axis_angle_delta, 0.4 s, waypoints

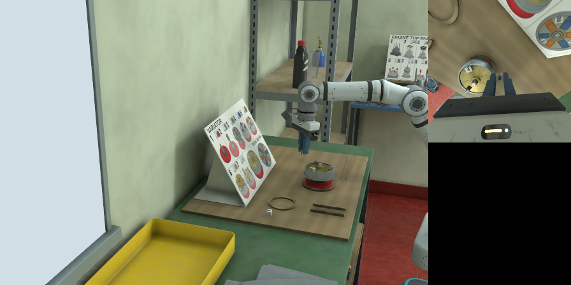R 588 257 133, 2 0 -100, 84 -55 2, 16. Base. Camera -25 1949 799, 48 -81 -34, -86 -51 0

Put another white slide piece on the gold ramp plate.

position: -2.5 -0.1 1.3; rotation: -0.02 0.01 1.00 26.4; gripper: 1.0
